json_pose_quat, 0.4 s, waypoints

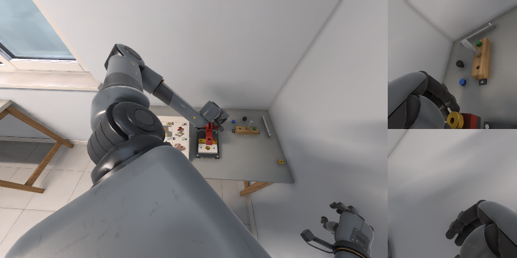R 468 -236 1005, 48 0 -88, 88 0 48, 36, tips 17 20 123, 26 73 125, 6 73 124, -13 40 66. L 507 326 929, 1 20 -98, -100 4 0, 22, tips 17 -27 123, 25 -67 124, 6 -66 124, -13 -40 60. Base. Head 50 55. Camera 96 56 1538, 37 44 -82, 77 -64 0
{"right": {"position": [0.468, -0.236, 1.005], "rotation": [0.176, 0.684, 0.686, 0.175], "gripper": 0.036, "thumb": [0.017, 0.020, 0.123], "index": [0.026, 0.073, 0.125], "middle": [0.006, 0.073, 0.124], "ring": [-0.013, 0.040, 0.066]}, "left": {"position": [0.507, 0.326, 0.929], "rotation": [0.073, -0.690, 0.717, 0.067], "gripper": 0.022, "thumb": [0.017, -0.027, 0.123], "index": [0.025, -0.067, 0.124], "middle": [0.006, -0.066, 0.124], "ring": [-0.013, -0.040, 0.060]}, "base": [0.000, 0.000, 0.000], "head": [0.877, 0.959]}

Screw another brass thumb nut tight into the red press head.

{"right": {"position": [0.469, -0.236, 1.005], "thumb": [0.017, 0.021, 0.123]}, "left": {"position": [0.509, 0.325, 0.929], "rotation": [0.042, -0.903, 0.419, 0.086], "gripper": 0.030, "thumb": [0.017, -0.023, 0.124], "index": [0.025, -0.071, 0.125], "middle": [0.006, -0.069, 0.124]}}
